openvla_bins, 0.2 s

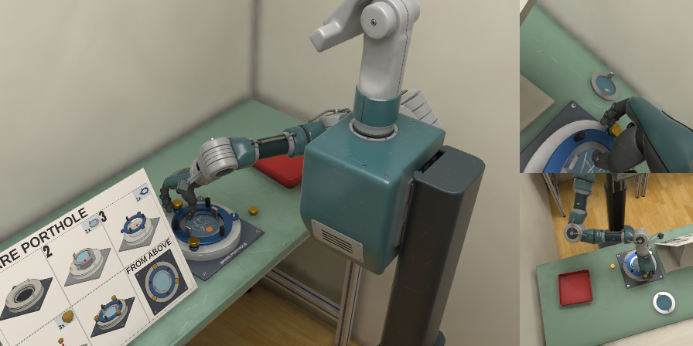R -192 90 1617, -4 80 60, -82 -37 43, 44, tips 15 19 125, 24 75 126, 8 82 127, -10 40 66, -21 39 60. Base. Camera 1112, 3 -80 -60

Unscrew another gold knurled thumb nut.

136 126 130 128 128 128 98 128 128 128 128 128 128 128 125 127 128 128 128 128 128 128 128 128 128
